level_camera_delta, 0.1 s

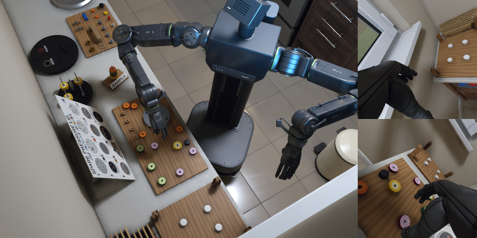R -60 1400 684, -10 99 -7, 54 0 -84, 57, tips 12 4 105, 20 74 106, 5 74 105, -8 34 56, -17 33 50. L 406 1199 449, 0 100 0, 33 0 94, 81, tips 13 10 103, 18 -89 104, 3 -90 105, -11 -90 102, -24 -88 86. Base. Camera 1515, 2 88 47, 100 -2 0

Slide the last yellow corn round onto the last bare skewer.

R563534471498475501501t500500500i500500500m500500500r500500499l499500499 L500500500500500500500 B500500500
